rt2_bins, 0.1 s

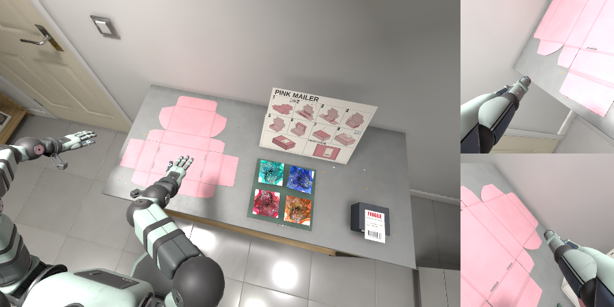R 461 -81 1043, 0 0 -100, 100 0 0, 25, tips 46 87 62, 22 120 81, 4 129 86, -15 122 82. L 480 332 1008, -13 9 -99, -98 12 14, 25, tips 47 -87 63, 22 -120 81, 3 -129 86, -15 -122 82. Base. Camera 290 -317 1819, 38 10 -92, 25 -97 0

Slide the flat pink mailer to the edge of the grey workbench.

0 128 128 128 128 128 128 176 128 128 128 128 128 128 128 128 128 128 128 128 136 122 116 130 134 120 178 128 128 128 128 128 128 128 128 128 128 128 128 128 128 128
